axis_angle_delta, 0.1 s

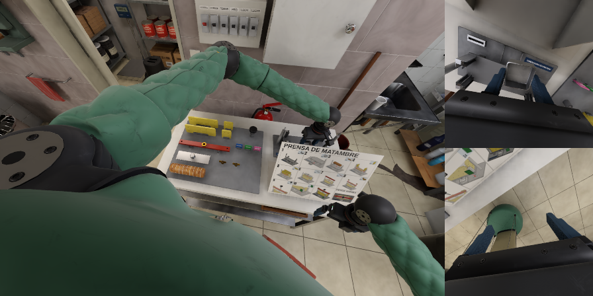R 412 -305 161, 0 0 -100, 0 -100 0, 110. L 758 -140 137, 0 0 -100, -48 88 0, 54. Base. Head 29 57. Camera 124 27 854, 47 26 -84, 48 -88 -1

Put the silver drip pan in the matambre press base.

right position: 0.0 0.0 0.0; rotation: -0.64 -0.77 0.05 0.1
left position: -0.5 -2.4 -3.2; rotation: 0.00 -0.05 -1.00 6.9; gripper: 4.4
base: 0.0 0.0 0.0
